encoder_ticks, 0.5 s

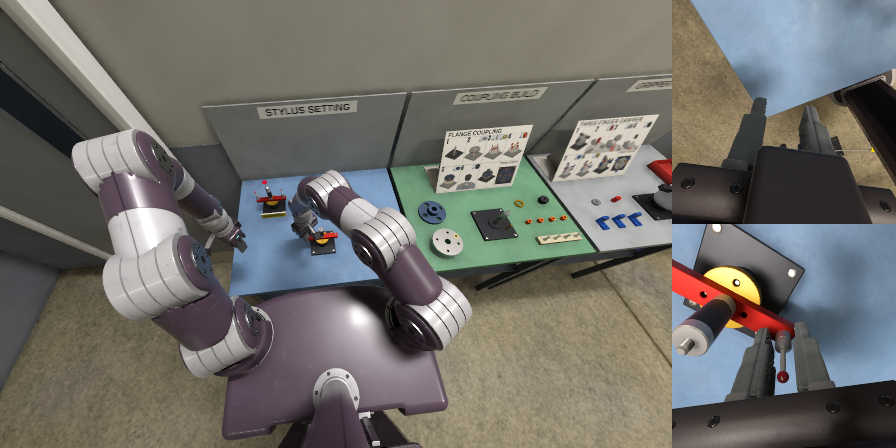R joints -33 64 24 62 0 30 -8, 452 67 952, -1 -1 -100, -66 75 0, 22. L joints 19 25 32 107 0 15 -54, 372 298 1081, 1 0 -100, -56 -83 0, 34. Torso joints 933. Base. Camera 10 -5 1792, 50 -5 -86, -11 -99 0
1671,2782,2320,2751,2045,2391,1957,22,2266,2332,2417,3263,2049,2223,1439,34,933,0,0,2048

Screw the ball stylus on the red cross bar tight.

1670,2778,2323,2754,2039,2386,1249,22,2266,2332,2417,3263,2049,2223,1439,34,933,0,0,2048
